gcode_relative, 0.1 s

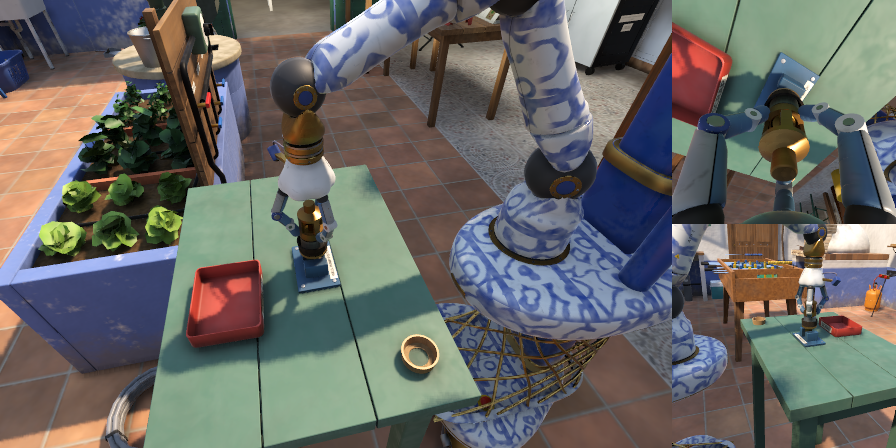R 518 -31 928, 0 0 -100, -100 4 0, 37, tips 0 -26 146, 23 13 146, -23 13 145. Base. Camera 572 439 1359, -16 -73 -67, -97 23 -2

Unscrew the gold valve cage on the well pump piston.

G91 G1 X0.4 Y0.6 Z0.6 A0.3 B-0.1 C0.5 S22.8
